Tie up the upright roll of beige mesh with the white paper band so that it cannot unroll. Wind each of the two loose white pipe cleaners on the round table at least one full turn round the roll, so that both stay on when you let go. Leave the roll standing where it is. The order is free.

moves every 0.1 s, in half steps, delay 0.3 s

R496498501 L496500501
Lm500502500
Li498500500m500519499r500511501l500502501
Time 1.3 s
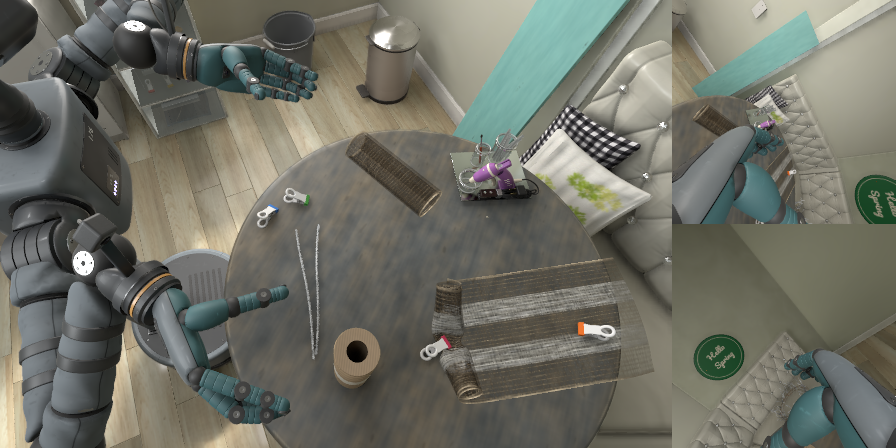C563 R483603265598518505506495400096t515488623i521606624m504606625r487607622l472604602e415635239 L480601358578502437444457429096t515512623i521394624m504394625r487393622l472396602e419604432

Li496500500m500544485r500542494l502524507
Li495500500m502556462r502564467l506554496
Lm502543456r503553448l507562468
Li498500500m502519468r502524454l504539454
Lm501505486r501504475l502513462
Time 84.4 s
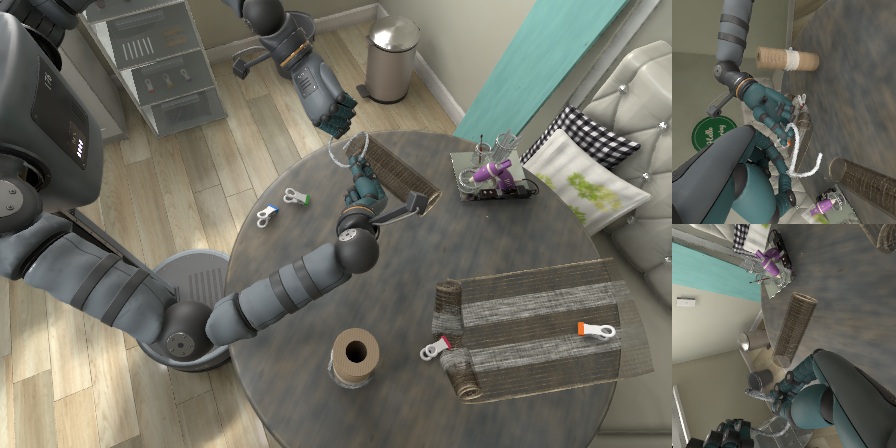C563 R508640351470501595554583516000t515540625i526550626m506550625r490543556l478542551e447631275 L505632369567572517486490599000t518463607i519448608m507455563r490457556l478458551e423579428

Lt500505500i499493500m500500502r500500502l501501503
Lt500502500i500498500m500500502r500500502
Li500501500m500500504r500500502l500500501
Lt500499500r500500502l500500501
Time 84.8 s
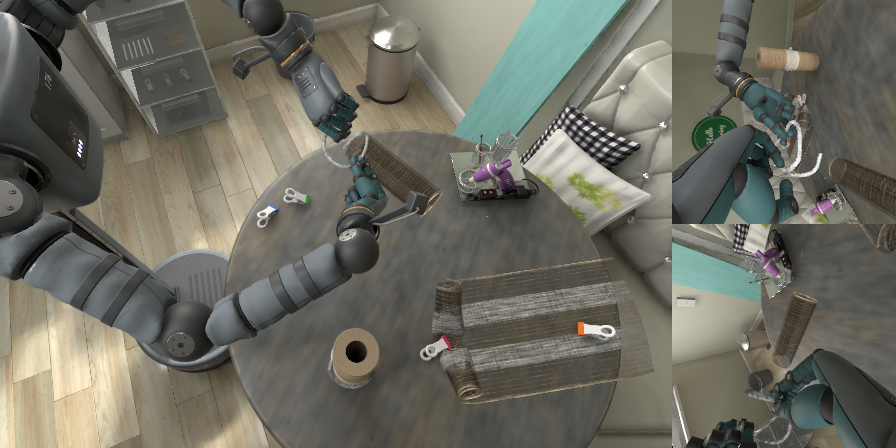C563 R508640351470501595554583516000t515540625i526550626m506550625r490543556l478542551e447631275 L505632369567572517486490599009t517470607i518436608m506457570r490459563l478461558e423579428

Lr500500502
R498504501499498498500 L487488499499500498500
R501512502500494494500 L467470494501504493500
R497522497502488482500 L454450486505510485500
R485532489502482467500 L444436477509518475500e468458513
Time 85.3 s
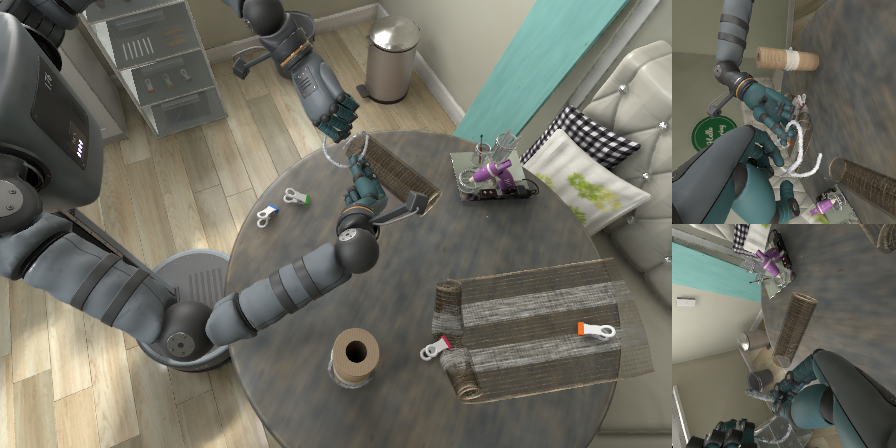C563 R508640351470501595554583516000t515540625i526550626m506550625r490543556l478542551e447631275 L505632369567572517486490599009t517470606i518436608m506457574r490459565l479461560e423579428

R472536479499480455500 L450440472513524467500
R462530470497480449500e470516467 L466454475514526464500
R457524468492484447500 L483468479514526464500
R454522467487488447500 L492478480514526464500
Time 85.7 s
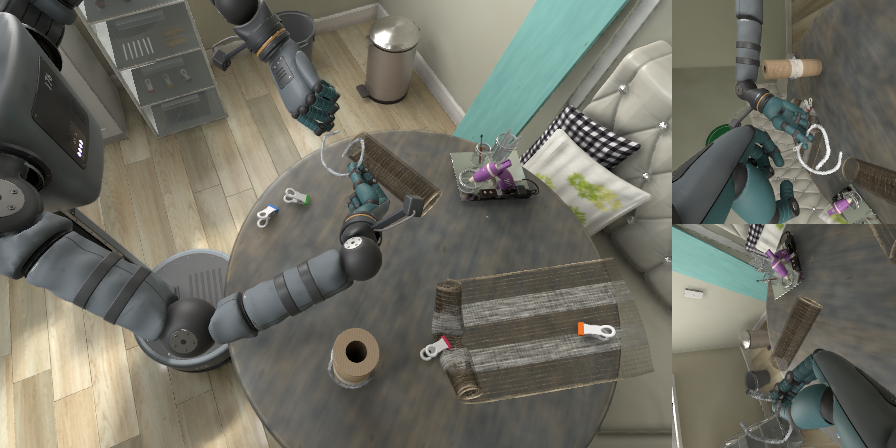C563 R507645350462506592563574521000t515540625i526550626m506550625r490543556l478542551e446633276 L497622366576563514493487599009t518470606i518436608m506457574r490459566l479461560e417572432

R454518465485492446500 L497484482514524464500
R453514463483494446500 L500486485513524467500
R455510462479496448500 L503490486511522468500
R457508463477498449500 L506490487511522468500
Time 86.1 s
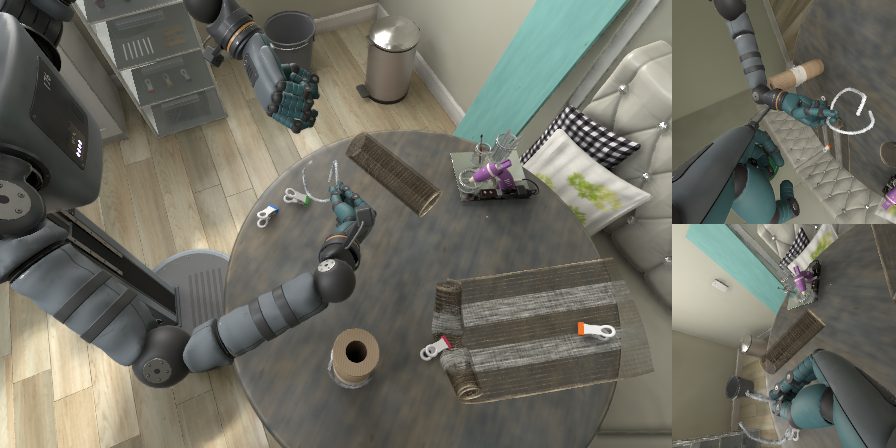C563 R499652342457527586584546527000t515540625i526550626m506550625r490543556l478542551e437636266 L493613360592539502508476597009t517470606i518436608m506457574r490459566l479461560e414571435

R457508463476498451500 L508492488512522470500
R457508463474500452500 L510494487512520471500
R462506464475500454500 L510496487510520472500
R465504467475500458500 L510494487509518475500
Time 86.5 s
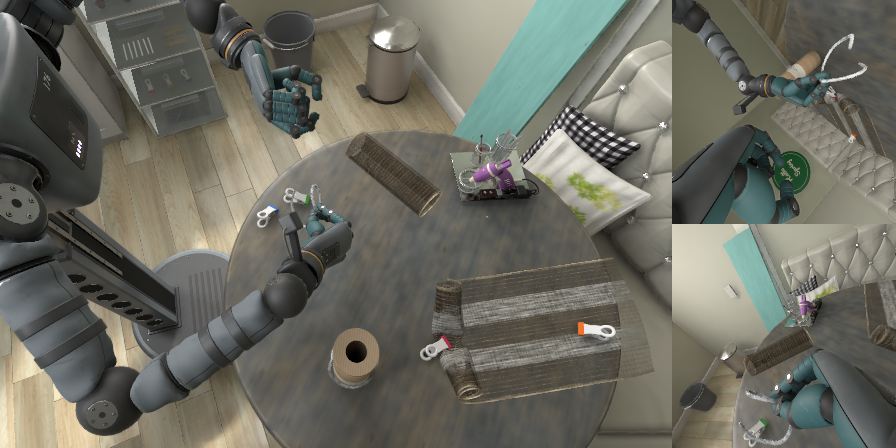C563 R490656333472555579596513525000t515540625i526550626m506550625r490543556l478542551e424633252 L494609356598515488517464592009t517470606i518436608m506457574r490459566l479461560e416578437

R468504469476502462500 L510496492508516477500
R471504477479500468500e479448480 L508496493505514481500
R474504484481498473500e476480488 L507498495505510485500
R478502483484498476500 L506498493506510487500
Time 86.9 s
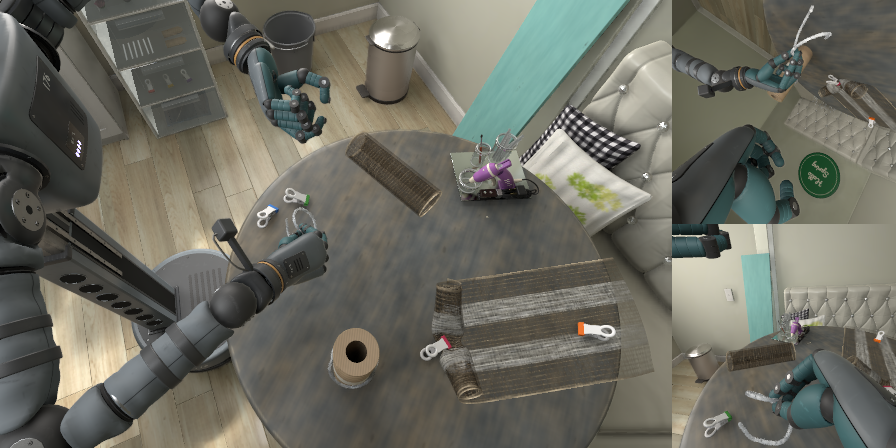C563 R483659324496576565595484526000t515540625i526550626m506550625r490543556l478542551e413620241 L497608352596496474521452585009t517470606i518436608m506457574r490459566l479461560e418582437

R478502477481500473500 L508496493507512484500
R472502468473500464500 L509496490507514480500
R469502461468500457500 L513496489509516475500
R471504460465500456500 L515496490509518473500
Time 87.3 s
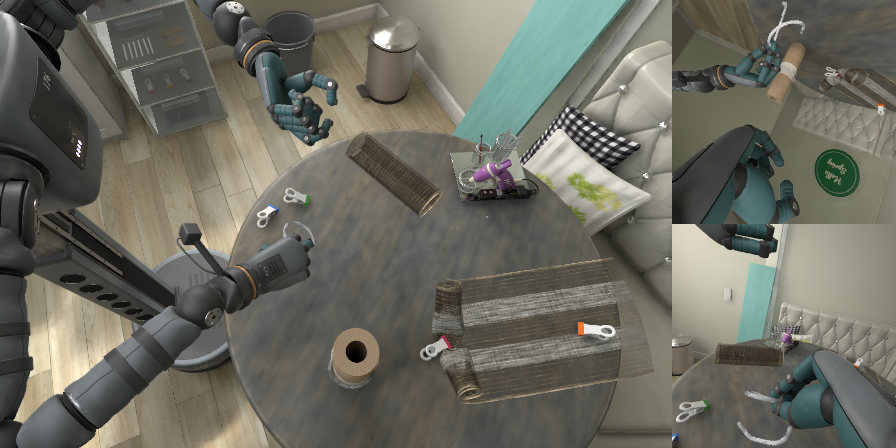C563 R479660319513583554589467530000t515540625i526550626m506550625r490543556l478542551e406615238 L499607350592485464523446581009t517470606i518436608m506457574r490459566l479461560e419585436

R474504461463500456500 L515494488509518475500
R476504462464498458500 L515494488509516475500
R478504461464496458500 L513494489510516477500
R480504461462496459500 L513494489508518477500
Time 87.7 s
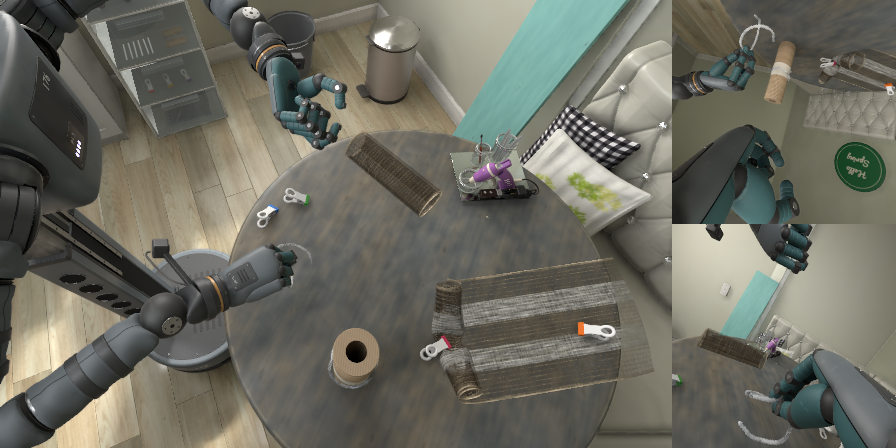C563 R474660310539585534576449539000t515540625i526550626m506550625r490543556l478542551e387625240 L502605346583472452522437574009t517470606i518436608m506457574r490459566l479461560e422589434

R482502460462496459500 L513494489508516477500
R486502460462496459500 L513492489508516477500
R489504461462496459500 L513490489508516477500
R490504463460494460500 L511492489508516477500
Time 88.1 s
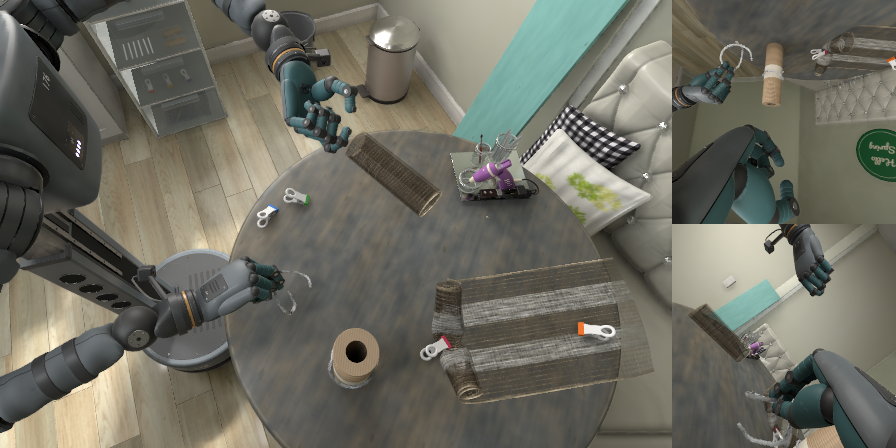C563 R470661300565575512557441557000t515540625i526550626m506550625r490543556l478542551e370628246 L505604343570462439519428566009t517470606i518436608m506457574r490459566l479461560e425591430

R492502462461494462500 L509490490508514477500
R495500461459494462500 L509490490506514478500
R496500463459492462500 L508490488507514480500
R499502464459492462500 L506488489508514482500
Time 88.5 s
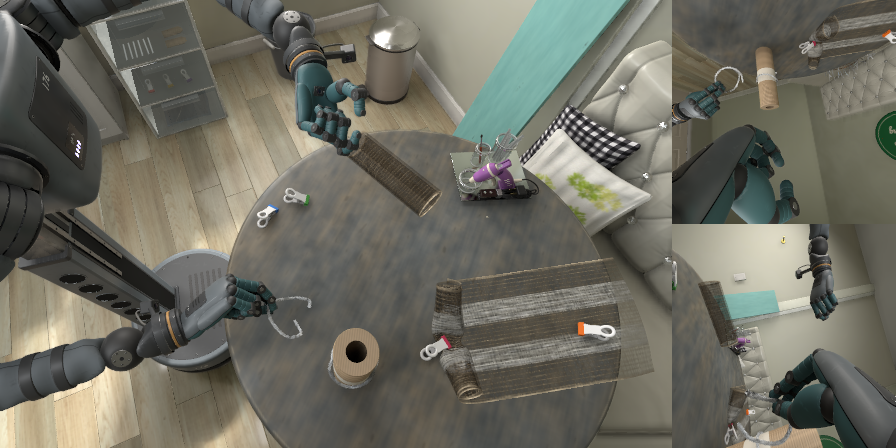C563 R469661291586551495536446576000t515540625i526550626m506550625r490543556l478542551e359632254 L508602340554456429514421559009t517470606i518436608m506457574r490459566l479461560e429593424

R500502468461492466500 L504486490508512482500
R500500472465492471500 L503488492506510483500
R500500478471494477500 L501490493504508488500
R500500485478496483500 L499494496503506492500
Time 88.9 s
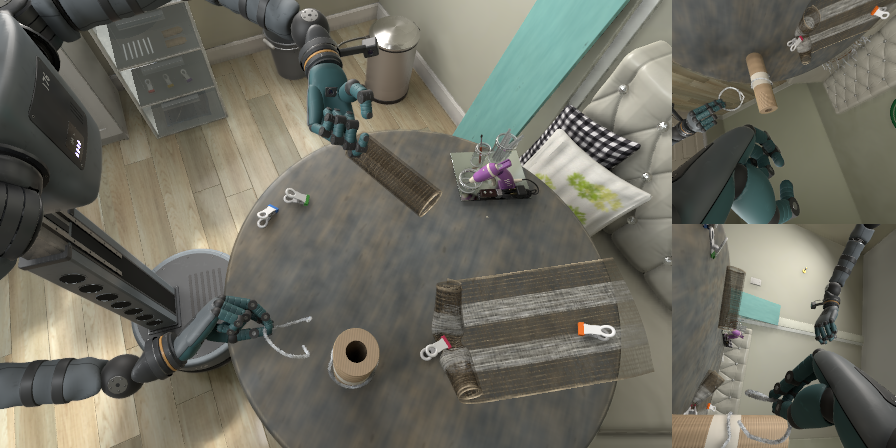C563 R469660282597522489518465592000t515540625i526550626m506550625r490543556l478542551e355638261 L510600336539453421507416553009t517470606i518436608m506457574r490459566l479461560e432595418

R501500491487496488500 L497496499502504495500
R499498496493498494500
L496498501499500498500
hold
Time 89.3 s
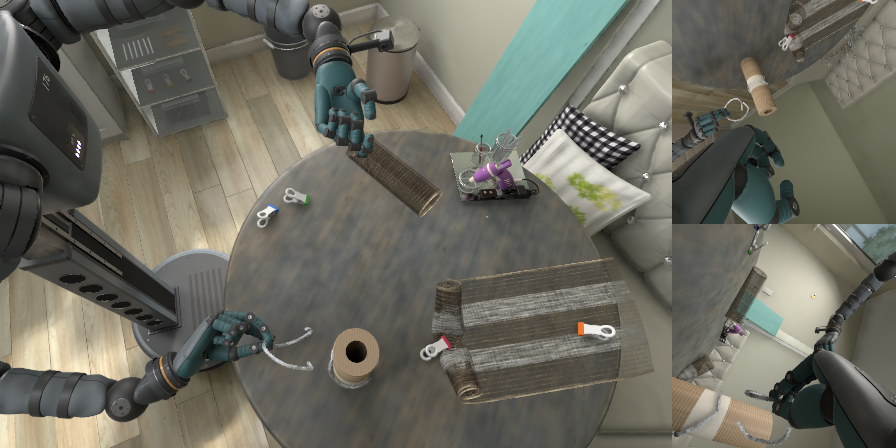C563 R469660277600501491509484598000t515540625i526550626m506550625r490543556l478542551e357641263 L511598334529453417502413550009t517470606i518436608m506457574r490459566l479461560e434595413

hold
R506500500
R516500498500498500500
R526498496
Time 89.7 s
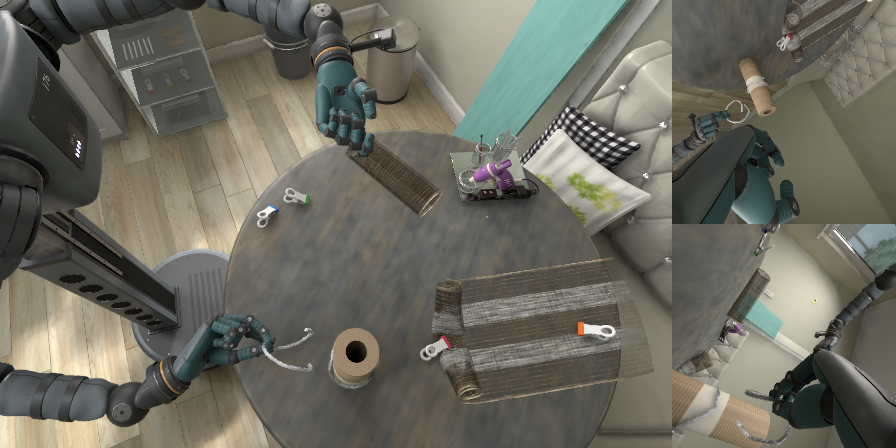C563 R470660276600498492508487599000t515540625i526550626m506550625r490543556l478542551e358642263 L511598334527453416501413550009t517470606i518436608m506457574r490459566l479461560e434595412

R532498494500498500500
R532498494500496500500
R532500494
R535498495
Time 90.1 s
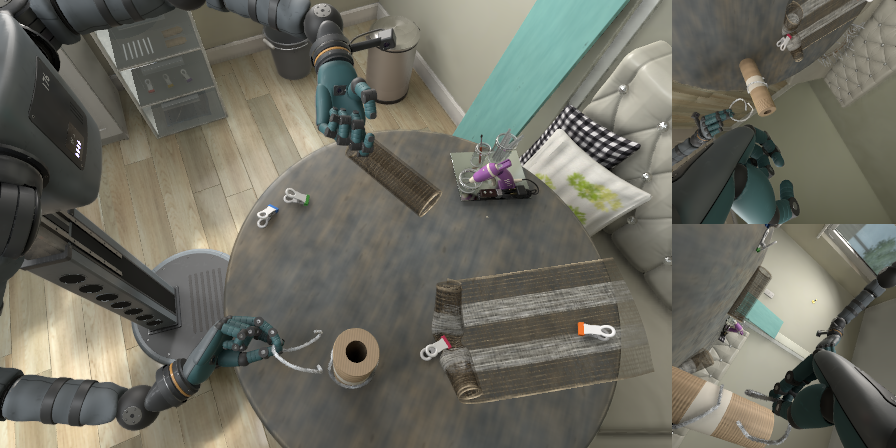C563 R474660275600498493507487599000t515540625i526550626m506550625r490543556l478542551e361643261 L511598334527453416501413550009t517470606i518436608m506457574r490459566l479461560e434595412

R535498495
R528498495
R522498496
R516498496
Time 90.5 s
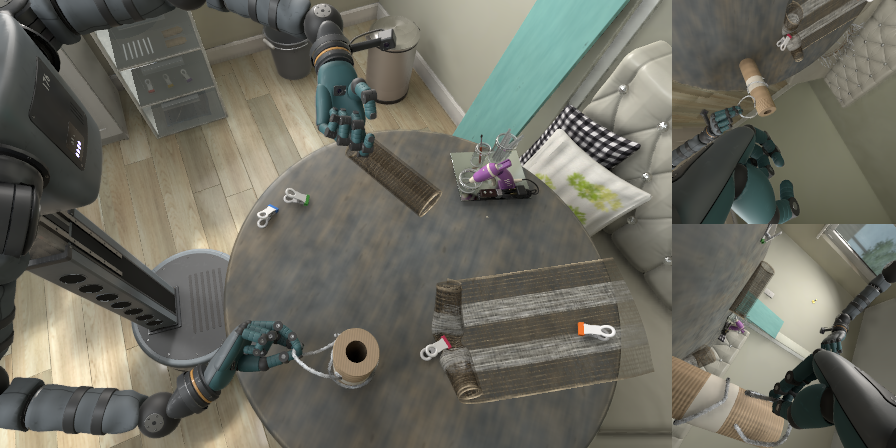C563 R483660273600498495505487599000t515540625i526550626m506550625r490543556l478542551e369644257 L511598334527453416501413550009t517470606i518436608m506457574r490459566l479461560e434595412

R510498498
R504500500
hold
hold
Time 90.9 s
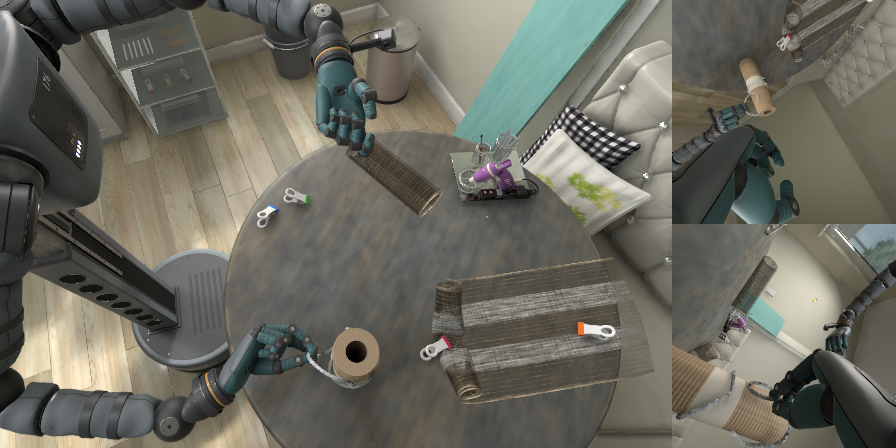C563 R488660272600498495505487599000t515540625i526550626m506550625r490543556l478542551e375645256 L511598334527453416501413550009t517470606i518436608m506457574r490459566l479461560e434595412

hold
hold
hold
R499498503
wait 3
R501498502509500496500
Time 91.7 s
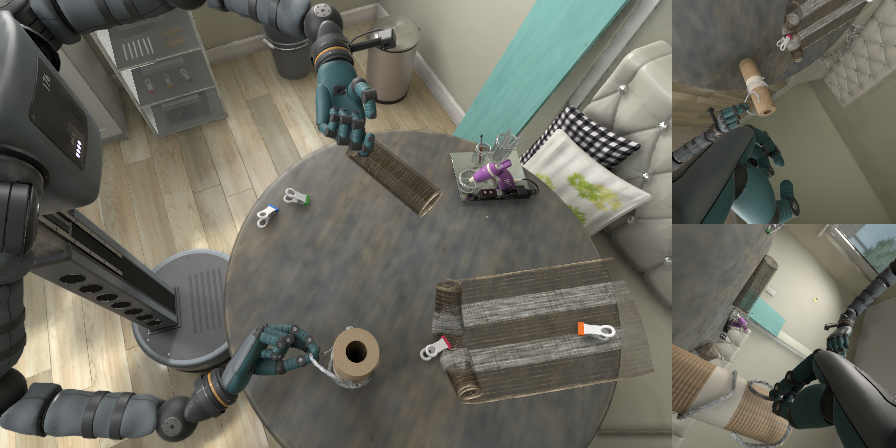C563 R488660272600498495505487599000t515540625i526550626m506550625r490543556l478542551e376646256 L511598334527453416501413550009t517470606i518436608m506457574r490459566l479461560e434595412

R503498503521500494500
R506498504532500494500
R507500506538500493500
R507500506541500490500
R509500505541500490500
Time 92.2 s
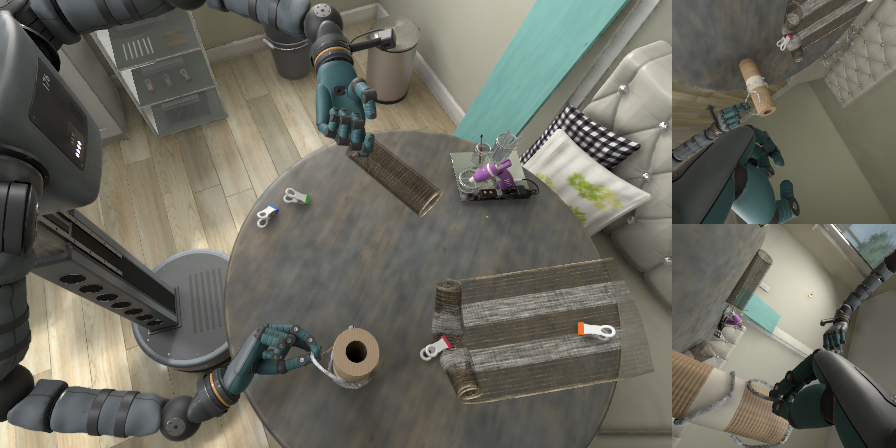C563 R489660272600497495505479598000t515540625i526550626m506550625r490543556l478542551e377648258 L511598334527453416501413550009t517470606i518436608m506457574r490459566l479461560e434595412

R509500505542500492500
R507498506542502492500
R504498505541504494500
R504500505542504496500
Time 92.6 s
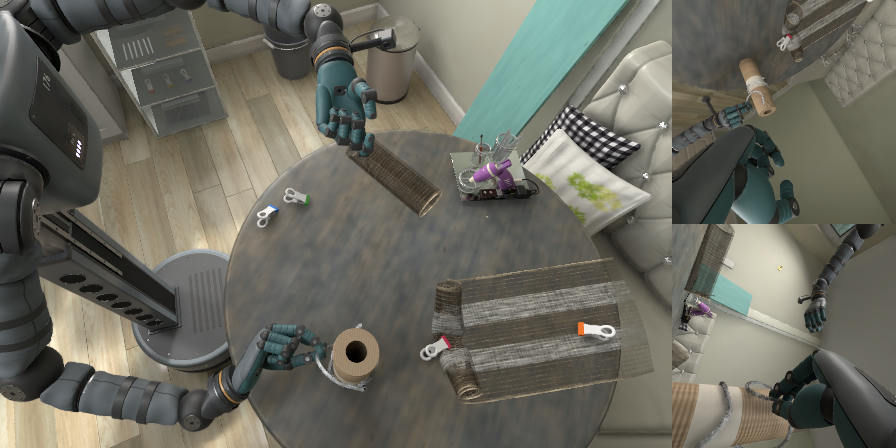C563 R491660273599492493502450586000t515540625i526550626m506550625r490543556l478542551e381655266 L511598334527453416501413550009t517470606i518436608m506457574r490459566l479461560e434595412

R501498504542504496500
R499498503542506498500
R498498501543506500500
R497496499541504501500
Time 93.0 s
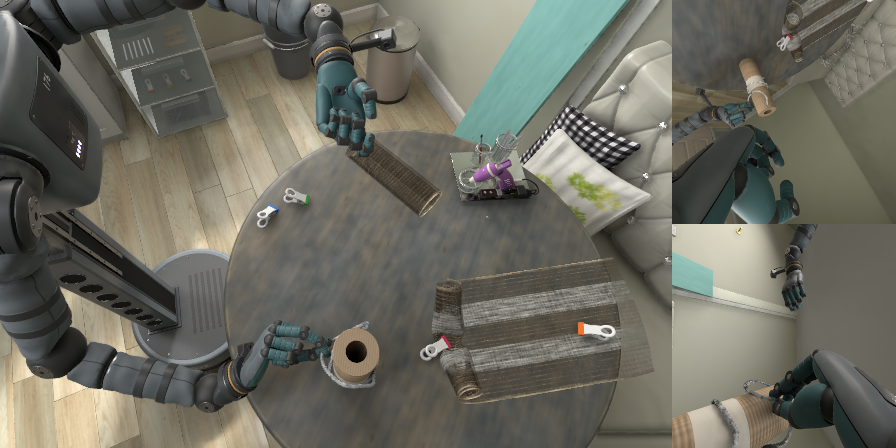C563 R493660274599491488501425566000t515540625i526550626m506550625r490543556l478542551e385661274 L511598334527453416501413550009t517470606i518436608m506457574r490459566l479461560e434595412

R497496499541504501500
R497496499543504500500
R497496497543502500500
R497498497541502501500
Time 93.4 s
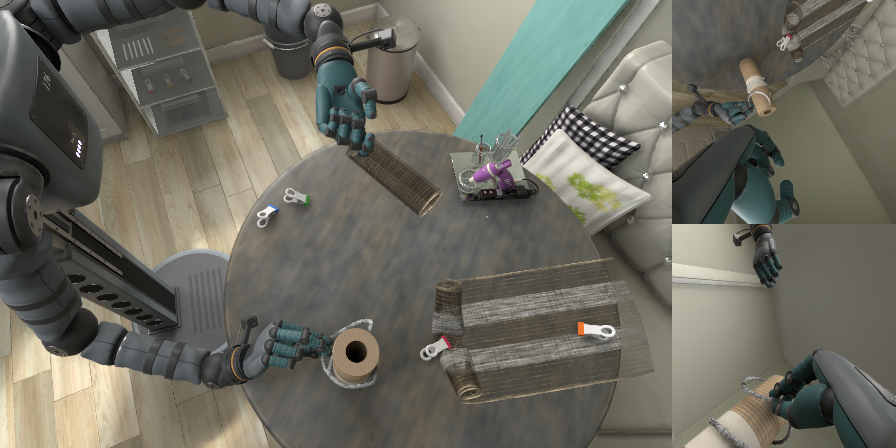C563 R493660273598496482503407538000t515540625i526550626m506550625r490543556l478542551e384664283 L511598334527452416501413550009t517470606i518436608m506457574r490459566l479461560e434595412

R497496497541502501500
R496496495542500503500
R496498495542498503500
R494498496541498501500
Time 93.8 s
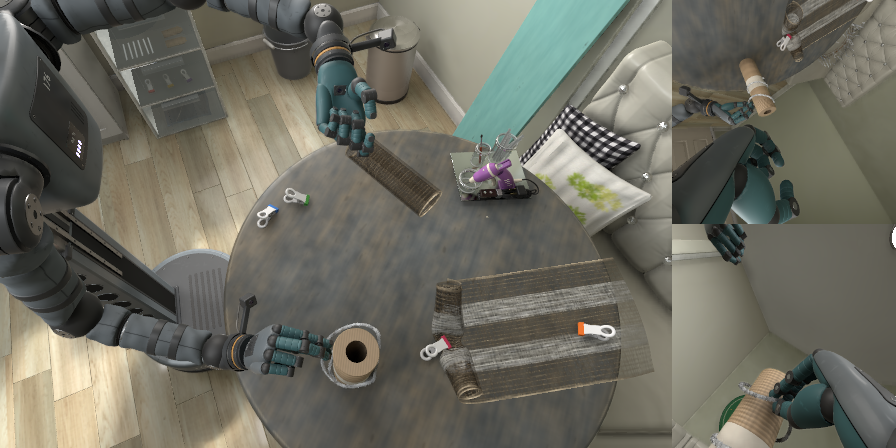C563 R493660273598503480504400505000t515540625i526550626m506550625r490543556l478542551e383666291 L511598334527453416501413550009t518470606i518436608m506457574r490459566l479461560e434595412

R496496495541498501500
R495496493541498501500e495500515
R495498493543496500500e493498503
R496498495539496502500e493498499
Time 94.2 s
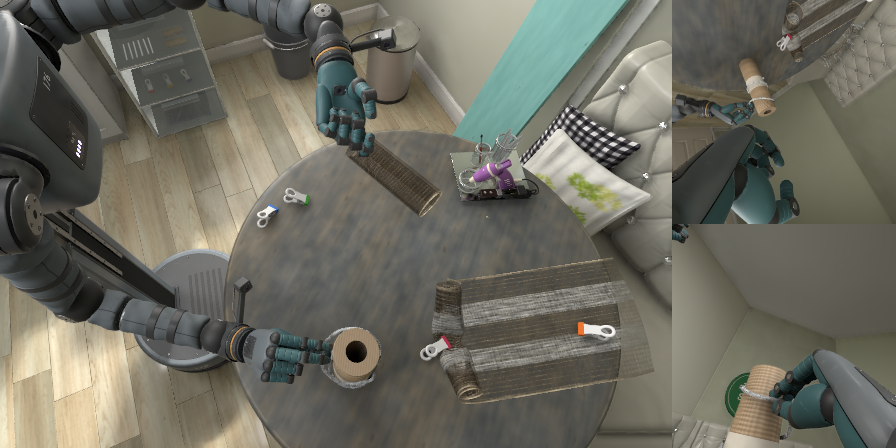C563 R493660271598510483505404473000t515540625i526550626m506550625r490543556l478542551e382666297 L511598334527453416501413550009t518470606i518436608m506457574r490459566l479461560e434595412

R497498499517498500500
R499498503494500500500
R500500504474502500500
R499500507463504500500
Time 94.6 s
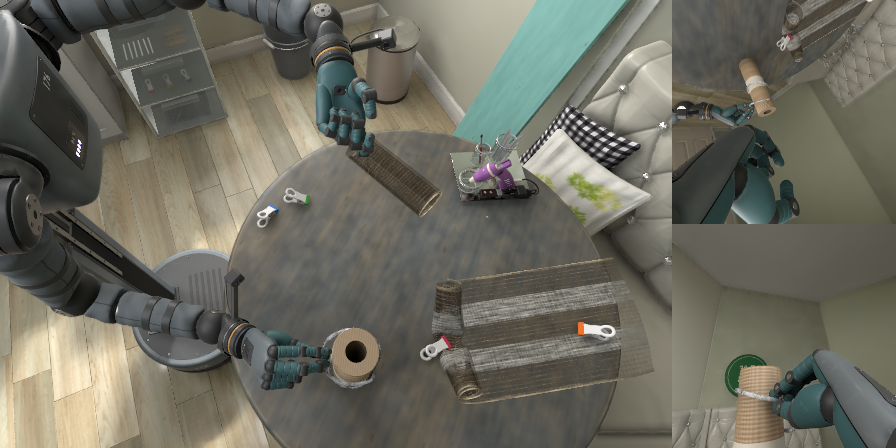C563 R493659270598516490507417444000t515540625i526550626m506550625r490543556l478542551e379666299 L511598334527453416501413550009t517470606i518436608m506457574r490459566l479461560e434595412

R497500508463504500500
R499500507469502497500
R499498507476502499500
R498498505483502500500
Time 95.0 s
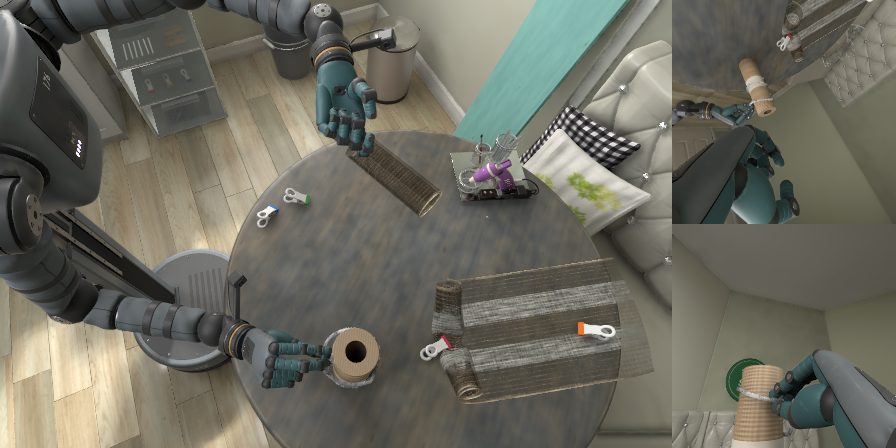C563 R493660271598514486507410457000t515540625i526550626m506550625r490543556l478542551e380666295 L511598334527453416501413550009t517470606i518436608m506457574r490459566l479461560e434595412

hold
R498498501497500499500
R498498501
hold
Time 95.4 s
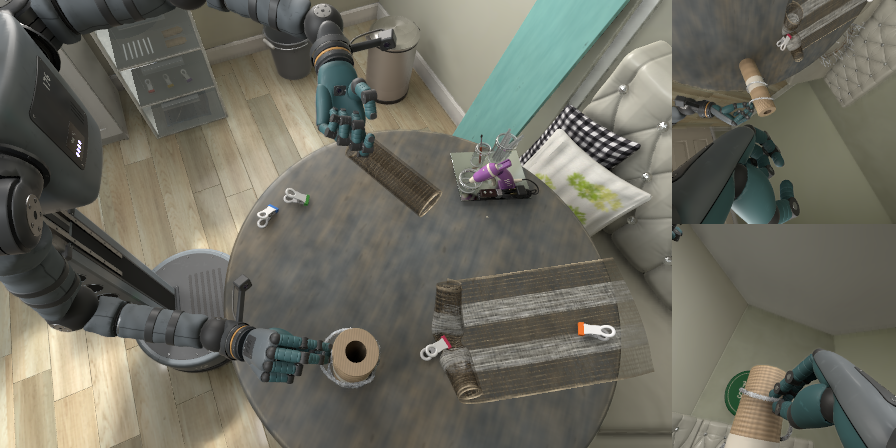C563 R493660272598510482506403475000t515540625i526550626m506550625r490543556l478542551e381665292 L511598334527453416501413550009t517470606i518436608m506457574r490459566l479461560e434595412

Rm500494497
R496498501t501509496i497497498m500500498r500499502l500499501
R494498502t501496499i498509501m500510500r500498506l500499503
R493498503t500486499i499517500m500516500r500497507l501497506
R493498503t501483500i500517500m500516500r500499507l501498507
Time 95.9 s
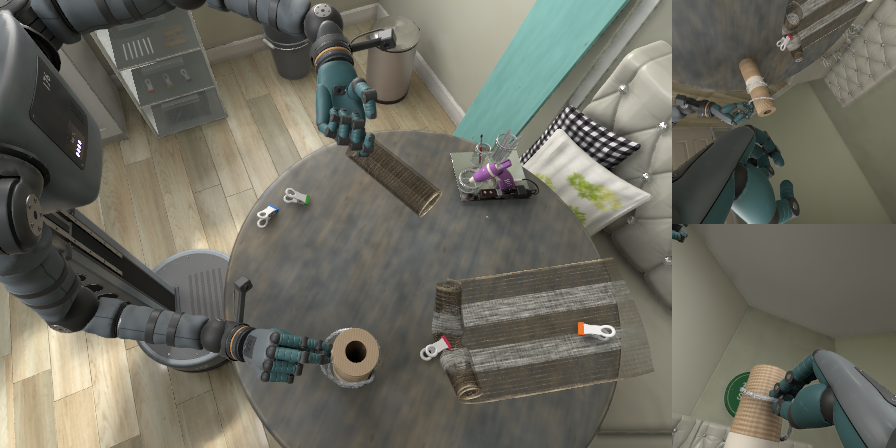C563 R493660272598510482505403476000t515540625i526550626m506550625r490543556l478542551e381665292 L511598334527453416501413550009t517470606i518436608m506457574r490459566l479461560e434595412

R492498501t500488500i499512499m500510500
R490498502i499504499m500504500r500501503
R483498505i499501500r500500502
R471496507
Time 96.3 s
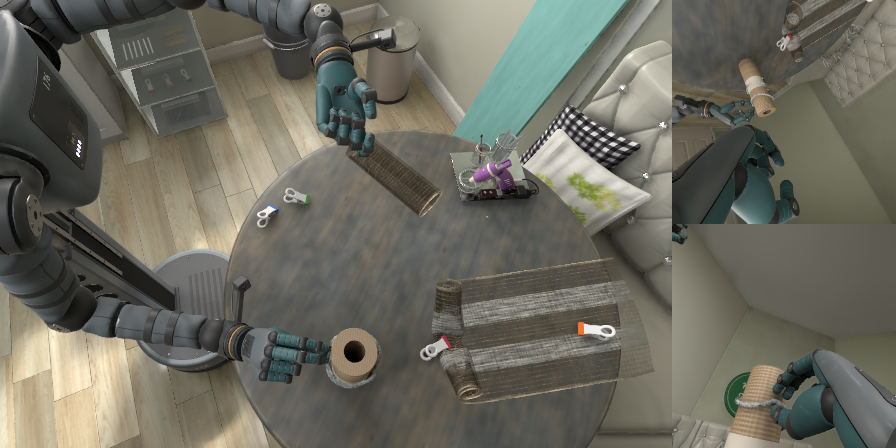C563 R492660272598510482505403476019t515530624i524564626m506564625r490540563l479539557e380665292 L511598334527453416501413550009t517470606i518436608m506457574r490459566l479461560e434595412

R457496511e464490495
R446496511e454484482
R442494512e452478476
R447494513e457476474
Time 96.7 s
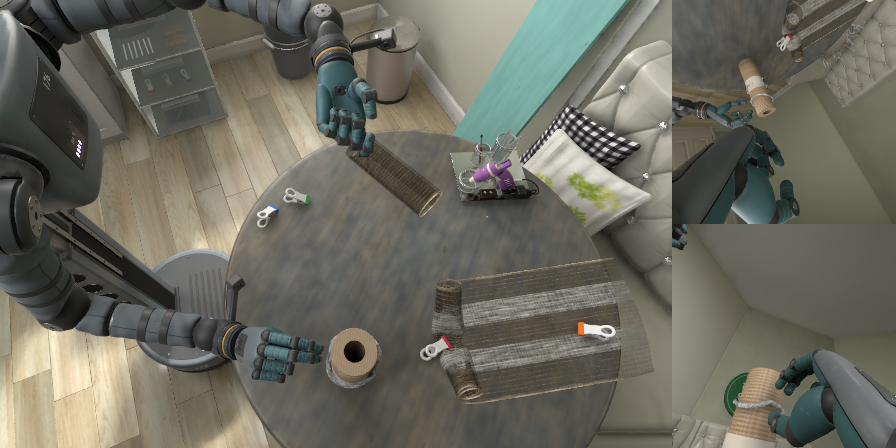C563 R489659273598510482505403476028t515525624i523568625m506568625r490540566l479539559e377665293 L511598334527453416501413550009t518470606i518436608m506457574r490459566l479461560e434595412

R459496510e470482480
R473498507e482488488
R486498503e493494494
R494498502
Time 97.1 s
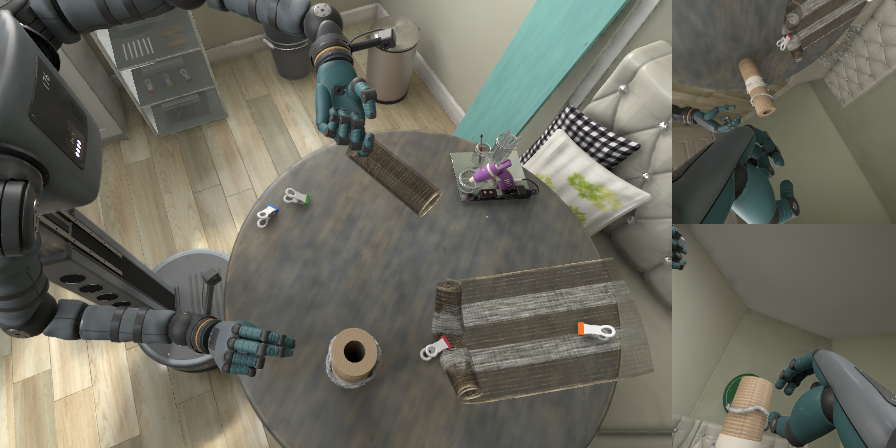C563 R477658275598510482505403476028t515525624i523568625m506568625r490540566l479539559e366660288 L511598334527452416501413550009t517470606i518436608m506457574r490459566l479461560e434595412

hold
hold
hold
hold
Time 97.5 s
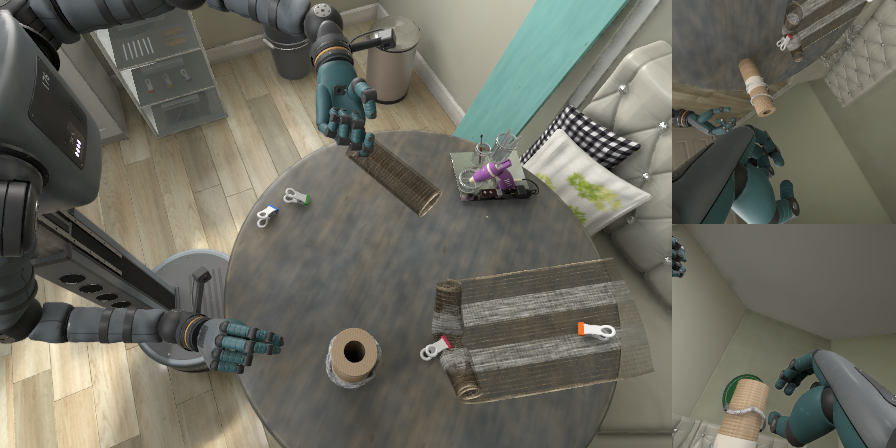C563 R473658276598510482505403476028t515525624i523568625m506568625r490540566l479539559e363658286 L511598334527453416501413550009t517470606i518436608m506457574r490459566l479461560e434595412

hold
hold
hold
hold
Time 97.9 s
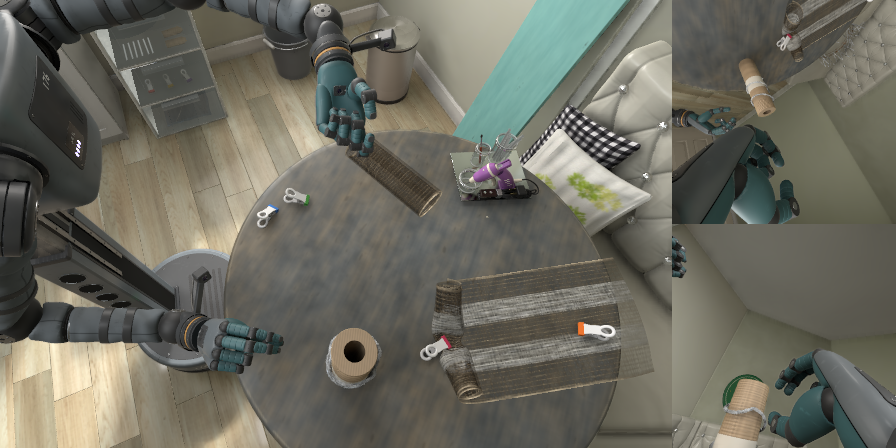C563 R473658276598510482505403476028t515525624i523568625m506568625r490540566l479539559e363658286 L511598334527453416501413550009t517470606i518436608m506457574r490459566l479461560e434595412

hold
hold
hold
hold
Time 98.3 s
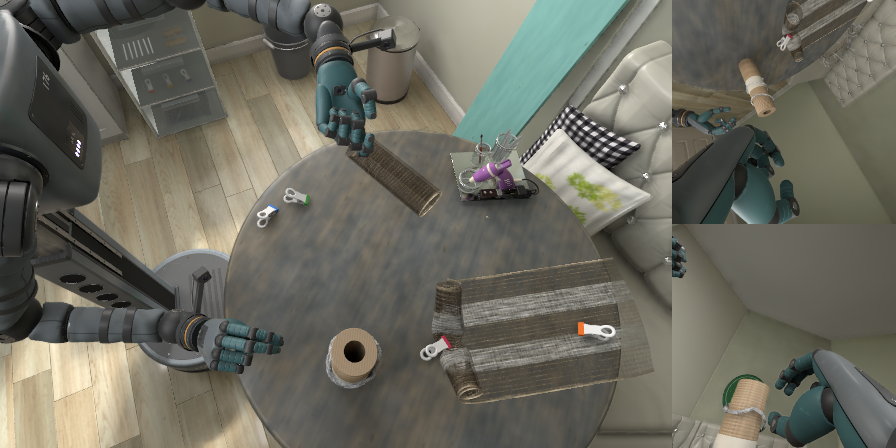C563 R473658276598510482505403476028t515525624i523568625m506568625r490540566l479539559e363658286 L511598334527453416501413550009t517470606i518436608m506457574r490459566l479461560e434595412

done
